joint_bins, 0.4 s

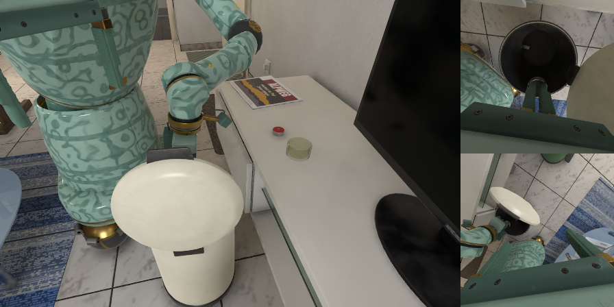R joints 144 67 -105 136 -112 107 -147, 474 -261 730, 0 1 -100, 0 -100 -1, 110. L joints 82 1 -89 89 89 -102 157, 460 -83 464, -10 -8 -99, 62 -79 0, 8. Torso joints 13. Camera 788 -399 855, -43 67 -61, 85 53 -1

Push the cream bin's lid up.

128 128 128 128 128 128 128 255 103 117 108 95 79 153 117 46 128
